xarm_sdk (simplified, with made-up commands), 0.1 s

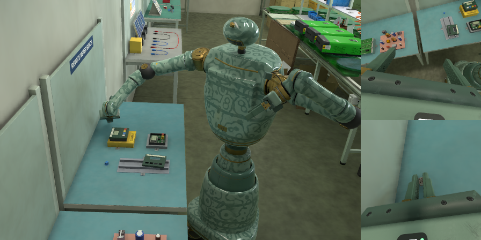R 399 -645 792, -37 -63 -68, -86 51 0, 11. L 408 303 1200, 51 -54 -67, -85 -44 -30, 110. Base. Camera 1420 914 1774, -64 -61 -47, -71 70 5
right.set_servo_cartesian([398.9, -645.2, 792.3, -179.7, -47.0, -121.1])
right.set_gripper_position(84)
left.set_servo_cartesian([408.2, 302.8, 1200.5, -156.2, -42.8, -79.2])
left.set_gripper_position(850)
base.move(0.0, 0.0, 0.0)

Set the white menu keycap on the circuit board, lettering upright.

right.set_servo_cartesian([396.1, -634.6, 804.8, -179.7, -47.0, -116.8])
right.set_gripper_position(63)
left.set_servo_cartesian([407.7, 302.8, 1200.6, -156.2, -42.8, -79.2])
base.move(0.0, 0.1, 0.0)
